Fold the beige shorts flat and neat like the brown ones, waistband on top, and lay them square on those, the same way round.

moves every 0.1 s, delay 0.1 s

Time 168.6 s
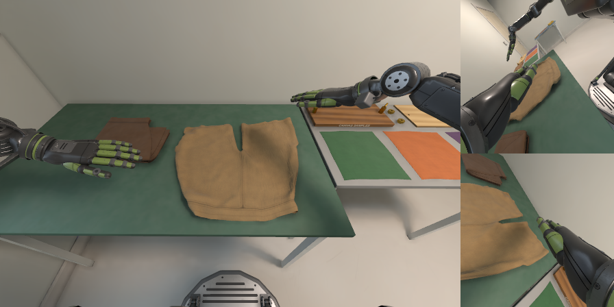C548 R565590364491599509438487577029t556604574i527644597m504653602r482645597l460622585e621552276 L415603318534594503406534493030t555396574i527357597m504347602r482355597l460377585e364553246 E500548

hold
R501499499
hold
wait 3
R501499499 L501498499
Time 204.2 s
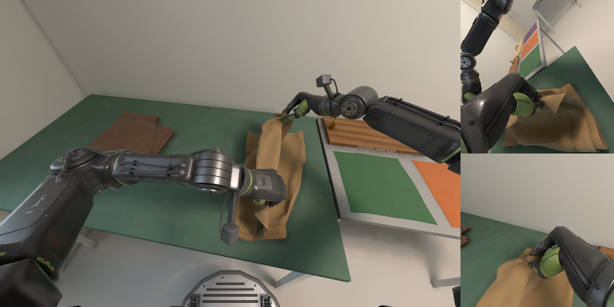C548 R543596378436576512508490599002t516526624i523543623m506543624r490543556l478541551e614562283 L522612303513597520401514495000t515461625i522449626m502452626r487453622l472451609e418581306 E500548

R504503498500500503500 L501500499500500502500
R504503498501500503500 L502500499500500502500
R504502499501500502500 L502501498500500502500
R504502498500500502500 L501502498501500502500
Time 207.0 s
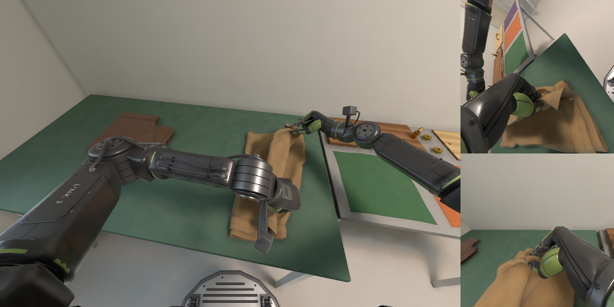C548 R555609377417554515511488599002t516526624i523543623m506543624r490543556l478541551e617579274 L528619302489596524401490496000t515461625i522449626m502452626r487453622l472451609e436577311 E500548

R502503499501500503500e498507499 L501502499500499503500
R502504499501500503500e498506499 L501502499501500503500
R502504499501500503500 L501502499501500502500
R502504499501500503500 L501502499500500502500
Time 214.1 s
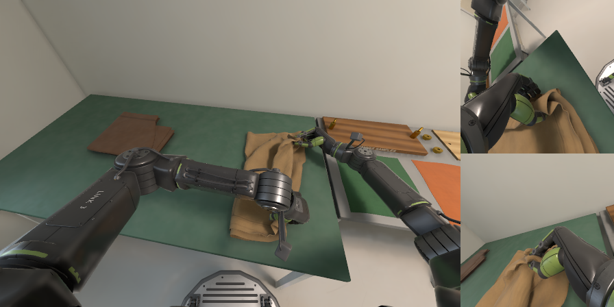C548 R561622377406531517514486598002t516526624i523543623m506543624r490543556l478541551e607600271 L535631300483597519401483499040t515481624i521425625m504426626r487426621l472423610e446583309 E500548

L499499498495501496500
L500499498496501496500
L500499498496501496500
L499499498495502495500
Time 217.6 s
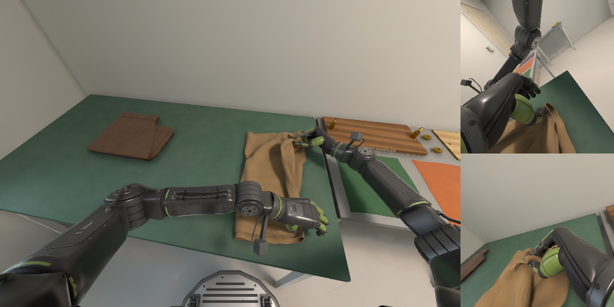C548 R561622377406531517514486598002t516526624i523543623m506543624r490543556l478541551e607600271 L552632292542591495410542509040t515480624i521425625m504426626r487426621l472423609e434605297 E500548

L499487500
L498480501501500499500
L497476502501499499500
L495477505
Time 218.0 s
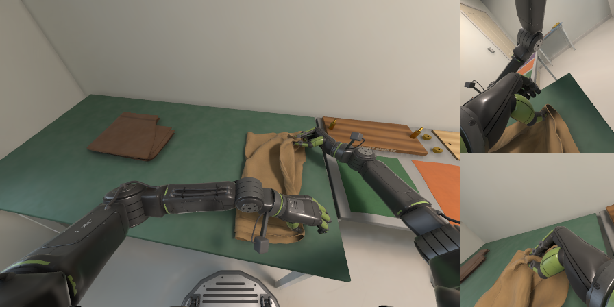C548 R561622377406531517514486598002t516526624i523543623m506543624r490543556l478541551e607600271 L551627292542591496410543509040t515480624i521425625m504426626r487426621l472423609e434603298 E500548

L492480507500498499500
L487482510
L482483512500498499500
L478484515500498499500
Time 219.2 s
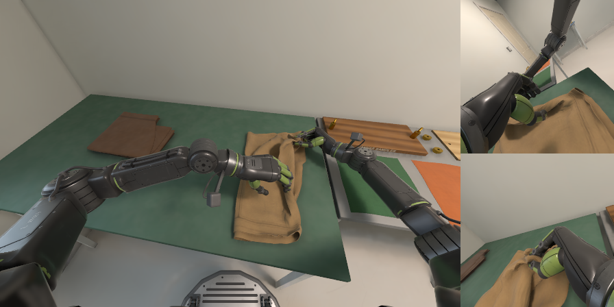C548 R561622377406531517514486598002t516526624i523543623m506543624r490543556l478541551e607600271 L527610313547588500412547501040t515480625i521425625m504426626r487426621l472423609e410590299 E500548

L479501520500499498500
L480504521
L481505522500499498500
L481506522500499498500
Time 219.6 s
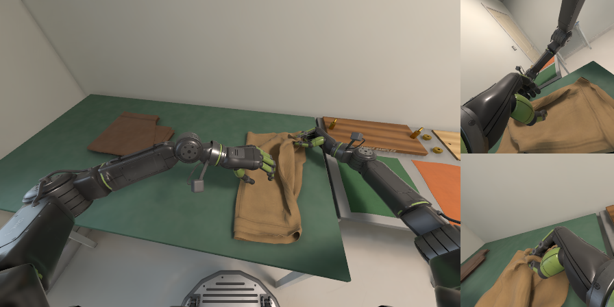C548 R561622377406531517514486598002t516526624i523543623m506543624r490543556l478541551e607600271 L518611322550587501413550499040t515480625i521425625m504426626r487426621l472423609e404590295 E500548

L482508522500499498500
L483509521500499498500
L485509518
L489507514500499499500
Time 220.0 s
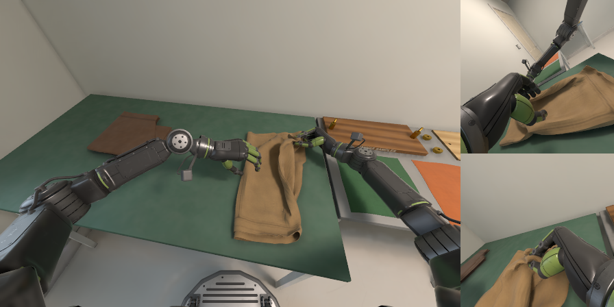C548 R561622377406531517514486598002t516526624i523543623m506543624r490543556l478541551e607600271 L510614333552585501415552498040t515480625i521425625m504426626r487426621l472423609e403594292 E500548

L492505510
L495502505
L498500501
hold
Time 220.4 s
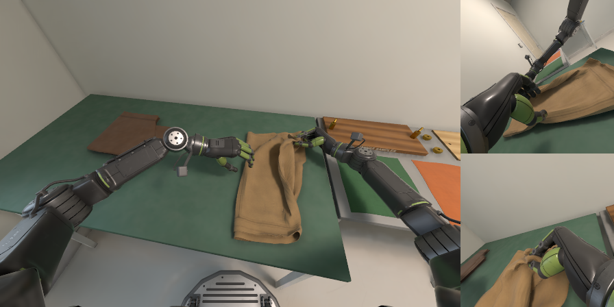C548 R561622377406531517514486598002t516526624i523543623m506543624r490543556l478541551e607600271 L507617338553585502415553497040t515480625i521425625m504426626r487426621l472423609e403595291 E500548

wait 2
L502500499
L505502499
L507505499501501501500
L509507499
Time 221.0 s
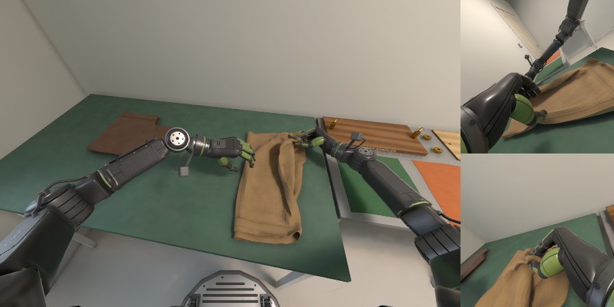C548 R561622377406531517514486598002t516526624i523543623m506543624r490543556l478541551e607600271 L508618338553585502415553497040t515480625i521425625m504426626r487426621l472423609e404596292 E500548

L512507499500501502500
L513508498
L514507498500501502500
L513507498500501502500e511498507
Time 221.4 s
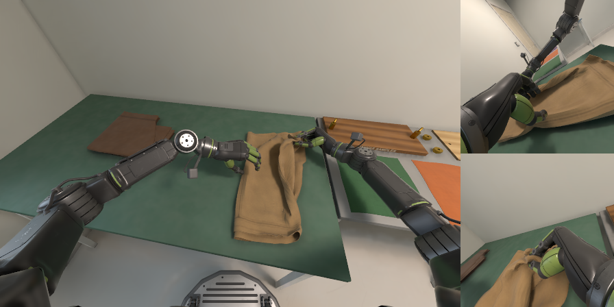C548 R561622377406531517514486598002t516526624i523543623m506543624r490543556l478541551e607600271 L513622337551586501414551499040t515480625i521425625m504426626r487426621l472423609e409597294 E500548

L514506497500501502500
L514506497
L514506497501501502500
L514505497
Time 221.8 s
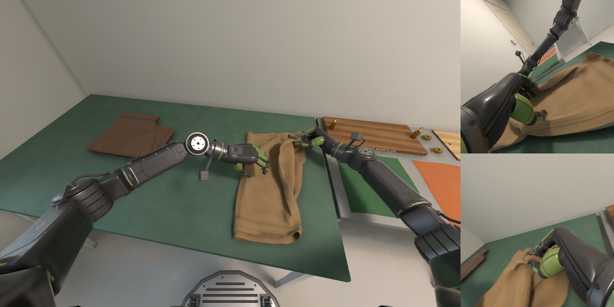C548 R561622377406531517514486598002t516526624i523543623m506543624r490543556l478541551e607600271 L520625336548588500412548500040t515480625i521425625m504426626r487426621l472423609e414597296 E500548

L515505497500501501500
L514505496500501501500
L515504496500501501500
L515504497500501501500
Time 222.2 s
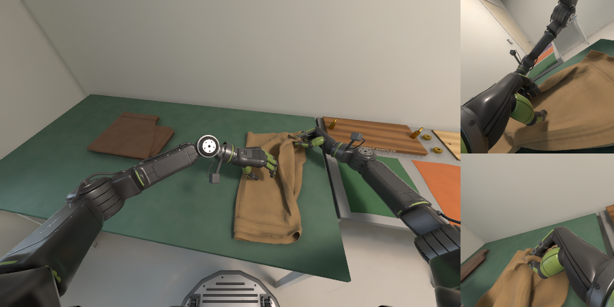C548 R561622377406531517514486598002t516526624i523543623m506543624r490543556l478541551e607600271 L526628335546589500411546501040t515480625i521425625m504426626r487426621l472423609e419597298 E500548

L515504497
L515503496500501501500
L515501496
L515500497
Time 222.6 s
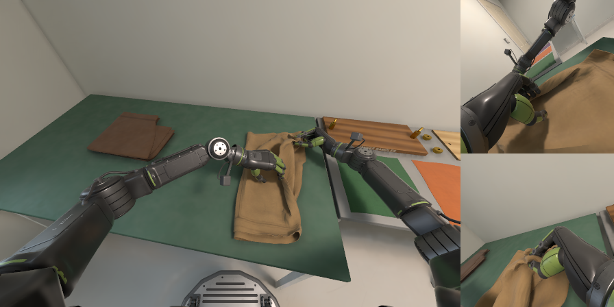C548 R561622377406531517514486598002t516526624i523543623m506543624r490543556l478541551e607600271 L533630334545589499411545503040t515480625i521425625m504426626r487426621l472423609e426598300 E500548

L515500496501500500500
L515500496e513496505
L515500496
L515500496500500500500
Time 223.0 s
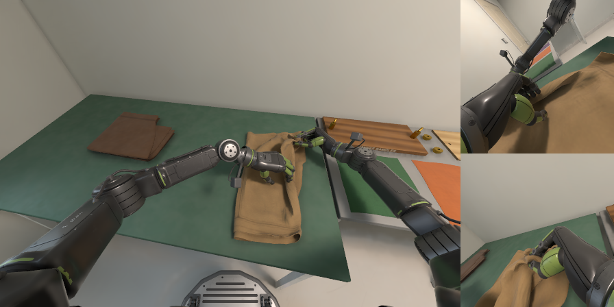C548 R561622377406531517514486598002t516526624i523543623m506543624r490543556l478541551e607600271 L540631333544590499410544503040t515480625i521425625m504426626r487426621l472423609e431597301 E500548

L515500496
L516499496
L516500495
L515500495
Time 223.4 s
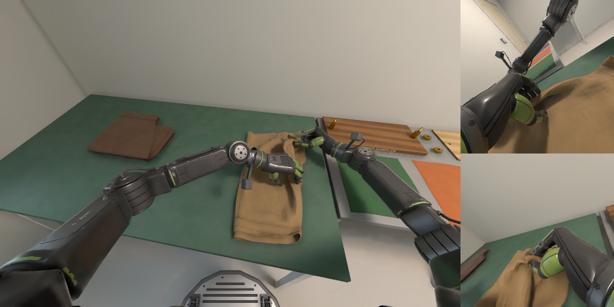C548 R561622377406531517514486598002t516526624i523543623m506543624r490543556l478541551e607600271 L548631331544590499410544503040t515480625i521425625m504426626r487426621l472423609e437597302 E500548

L515499495
L515499496
L516499495
L515499495
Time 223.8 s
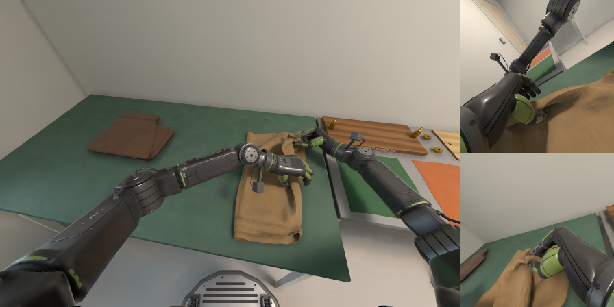C548 R561622377406531517514486598002t516526624i523543623m506543624r490543556l478541551e607600271 L555632330544590499410544503040t515480625i521425625m504426626r487426621l472423609e444597302 E500548

L515499495e514493504
L516499495e514488506
L514499496e514490504
L513498496e513493502
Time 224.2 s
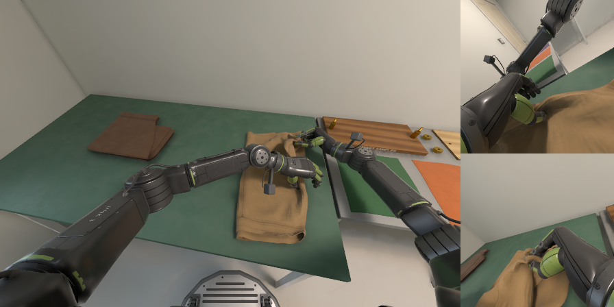C548 R561622377406531517514486598002t516526624i523543623m506543624r490543556l478541551e607599271 L562632328544590499410544503040t515480625i521425625m504426626r487426621l472423609e449594304 E500548

L509499496e510495501
L506498497e508496501
L503498498e505497501
Lt501500500
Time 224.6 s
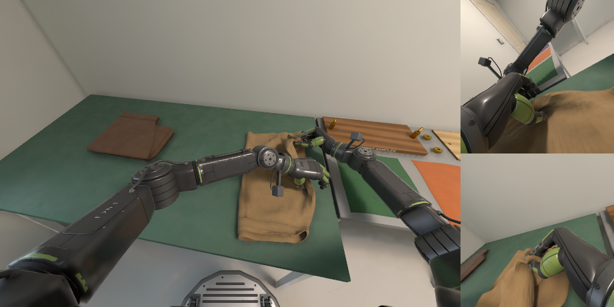C548 R561622377406531517513486598002t516526624i523543623m506543624r490543556l478541551e606600271 L566632327544590499410544503040t515481625i521425625m504426626r487426621l472423609e453592304 E500548

hold
hold
L499499499
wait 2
Rt503530490i496491495m498490493 L499494499
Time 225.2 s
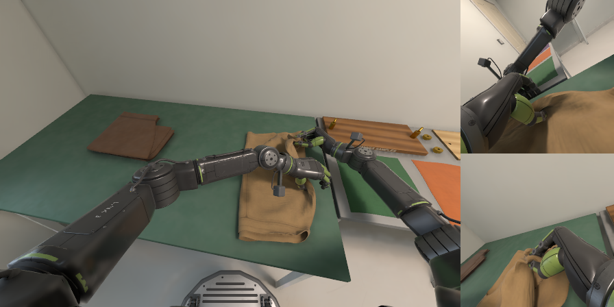C548 R561622377406531517513486598002t516526624i523543623m506543624r490543556l478541551e607599271 L567632327544590499410544503041t515481625i521425625m504426626r487426621l472423609e454591305 E500548

Rt501520495i500502500m500502498r500499502l500499501 L499488498
Rt500499500i502523504m501525502r500499503l501499503 L499482498t501499499
Rt499482501i501535503m501536503r500498508l501498507 L499479498
Rt499476501i502535500m499535500 L497479499
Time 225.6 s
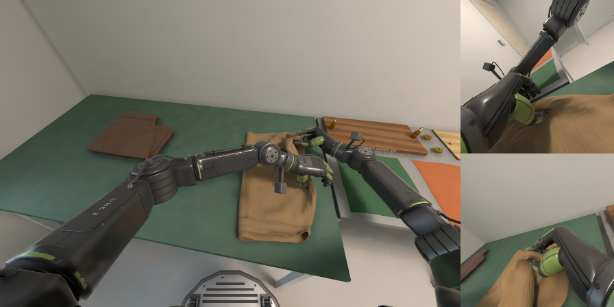C548 R561622377406531517514486598015t516529623i525557626m507559625r490542559l478540553e607599271 L567626327544590499410544503040t515480624i521425625m504426626r487426621l472423609e453589306 E500548

Rt500483500i498516499m499519499 L493482499t500500501
Rt500494500i499509499r500500502l500500502 L487484499500499500500
Rt500499500 L481486499e481488506
Ri500503499r500499501 L475487499500499500500
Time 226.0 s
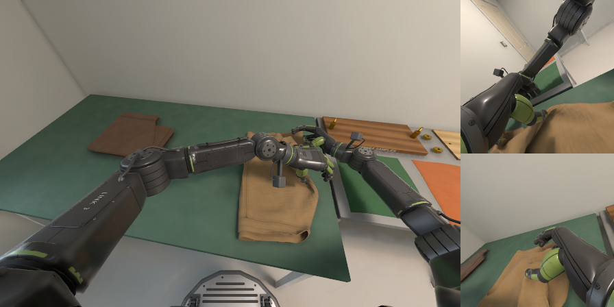C548 R561622377406531517514486598062t515508624i524584626m506585625r490541565l478539559e606599271 L563619327544590499410544503040t515480625i521425625m504426626r487426621l472423609e449584308 E500548

R501498499 L471488499
R503499499e498504500 L468490499499499500500
R505498499e497505499 L467490498
R506498498499500499500 L469491498500499500500
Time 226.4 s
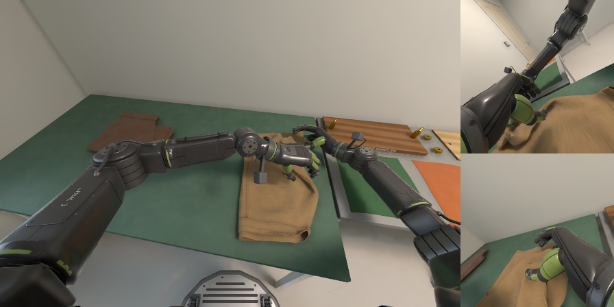C548 R562622377406531517514486598063t515508624i524586625m506585625r490540566l478539559e606600271 L550615327544590500410544501040t515480625i521425625m504426626r487426621l472423609e436580310 E500548

R509496498499500497500 L470491499
R512496497500500496500 L471492498500499501500
R514495496500500496500 L473492497
R516494496499500495500 L474492497500499501500e478492496
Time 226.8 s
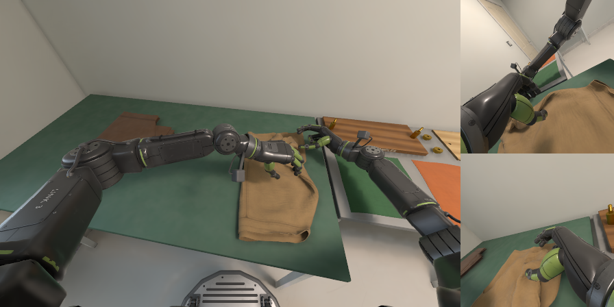C548 R567621376408535517513487598063t515508624i524586625m506585625r490540566l478539559e608599270 L538611326544590501410544499040t515480625i521425625m504426626r487426621l472423609e423579308 E500548

R517493497499500495500 L474492497500498502500e478489496
R516492497499500495500 L474492497e477491494
R514492496499500496500 L474493497499499501500
R511492497499500496500 L473493496499498501500
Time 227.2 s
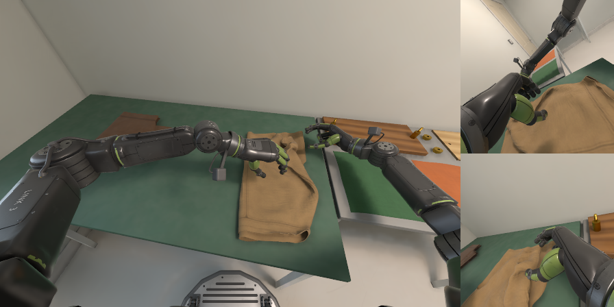C548 R574619375411542516512487598063t515508624i524586625m506585625r490540566l478539559e612594269 L526608325542591501409542497040t515480625i521425625m504426626r487426621l472423609e413575306 E500548

R507492498499500495500 L473494496500498502500
R503490499500499492500 L473494496
R500489500502497490500 L474494496500499501500
R498487500502496488500 L474495496500498501500
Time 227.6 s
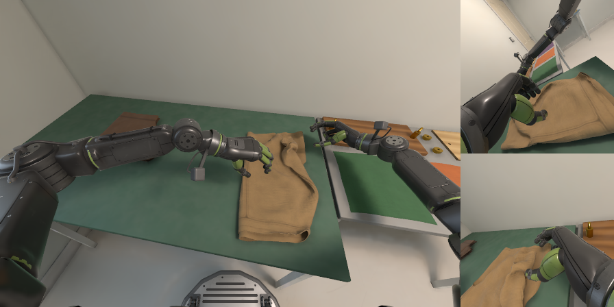C548 R577617375415551515510487599063t515508624i524586625m506585625r490540566l478539559e615590268 L515606324540592502408540495040t515480625i521425625m504426626r487426621l472423609e402573302 E500548

R498484501501496487500 L475496497500498501500
R498482501502496487500 L476497497500499502500
R497482500502496487500 L476498497499499502500e484494489
R496482500501495487500 L477498498499499501500e483493488
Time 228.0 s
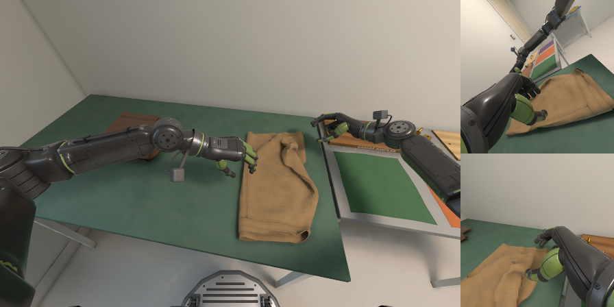C548 R577611375425566512501483599063t515508624i524586625m506585625r490540566l478539559e617584270 L504605323538593503408538493040t515480625i521425625m504426626r487426621l472423610e394571296 E500548

R496481500501495488500 L478498498500499501500e484497487
R496482501502496488500 L478499498500498501500e485499486
R496484501502496487500 L478499498
R495485500502496487500 L479499498500499501500
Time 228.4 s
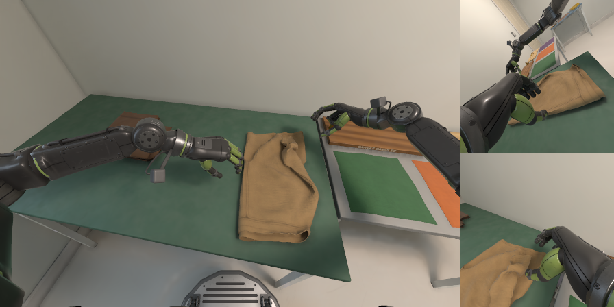C548 R577604376439578509491482598063t515508624i524586625m506585625r490540566l478539559e618577273 L494605323536593504407537490040t515480625i521425625m504426626r487426621l472423609e387570290 E500548

R495487500502496488500 L480500497500499501500
R495490500502495487500 L480499498500499501500
R494493500502495487500 L480499499500499501500
R493496500501494488500 L481499499500499501500
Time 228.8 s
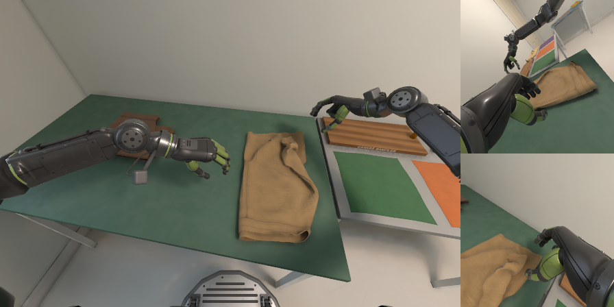C548 R575600376455589507480482596063t515508624i524586625m506585625r490540566l478539559e618573276 L485605322535594504407535489040t515480625i521425625m504426626r487426621l472423609e381569284 E500548

R492497500501493489500 L484499498
R491498501501492490500e494494512 L488499498500499500500
R488498501501491490500e493493513 L492499499
R486498501501491490500 L496499499
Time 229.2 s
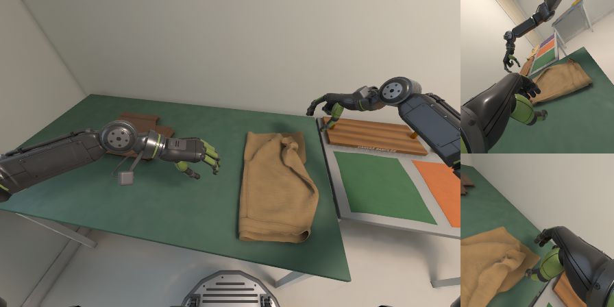C548 R573599377469595505467485593063t515508624i524586625m506585625r490540566l478539559e616570280 L479604322534594505407535487040t515480625i521425625m504426626r487426621l472423609e377569279 E500548

R485498502502492489500
R483498502502492489500
R482498502501492490500
R483498502501492491500
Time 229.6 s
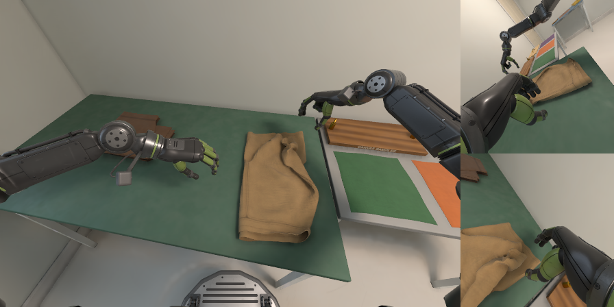C548 R566599378485599504453489588063t515508624i524586625m506585625r490540566l478539559e612569285 L479605322534594505407535487040t515480625i521425625m504426626r487426621l472423609e377569278 E500548

R485499501501493491500
R487499501501495493500
R491499500500496496500
R496498500500498498500
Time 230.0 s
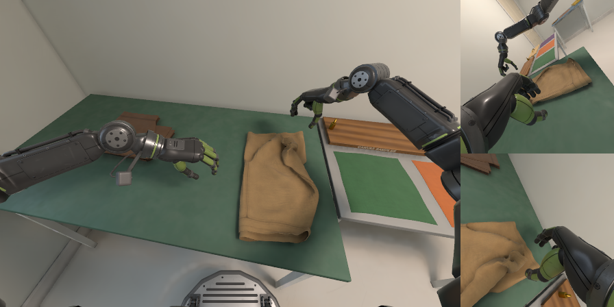C548 R561599379496600504444494583063t515508624i524586625m506585625r490540566l478539559e608567290 L479605322534594505407535487040t515480625i521425625m504426626r487426621l472423609e377569278 E500548

hold
R500499499
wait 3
R500499498
hold
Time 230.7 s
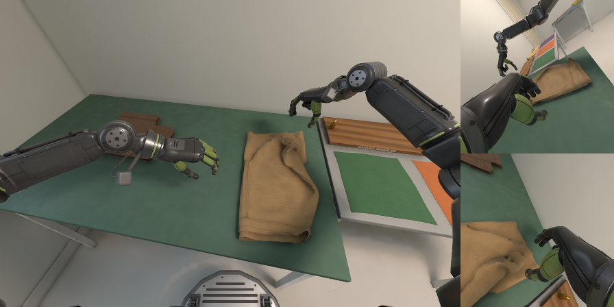C548 R560599379497600504443495582063t515508624i524586625m506585625r490540566l478539559e607567291 L479605322534594505407535487040t515480625i521425625m504426626r487426621l472423609e377569278 E500548

hold
R500499499
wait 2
R496501500500499499500
R492502501499499499500
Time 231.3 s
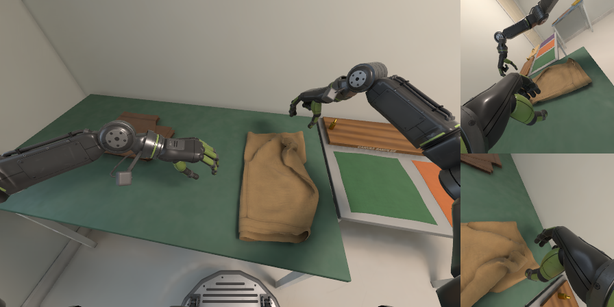C548 R560600379497600504443495582063t515508624i524586625m506585625r490540566l478539559e607567291 L479605322534594505407535487040t515480625i521425625m504426626r487426621l472423609e377569278 E500548

R487504502498498498500
R485506502497498497500
R483509502496498497500
R482510503497497497500
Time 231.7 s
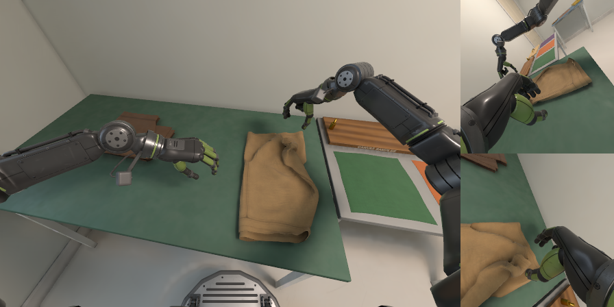C548 R555602380500600500440500580063t515508624i524586625m506585625r490540566l478539559e604567294 L479605322534594505407535487040t515480625i521425625m504426626r487426621l472423609e377569278 E500548

R482511503497496497500
R484512503496497497500
R485512502496497497500
R486513502497497497500
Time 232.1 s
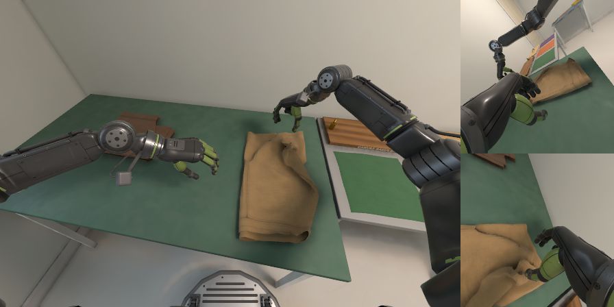C548 R547608381505600494437508577063t515508624i524586625m506585625r490540566l478539559e597568299 L479605322534594505407535487040t515480625i521425625m504426626r487426621l472423609e377569278 E500548

R488514502497497496500
R490514502496497496500
R490514501496497497500
R491515501496497497500
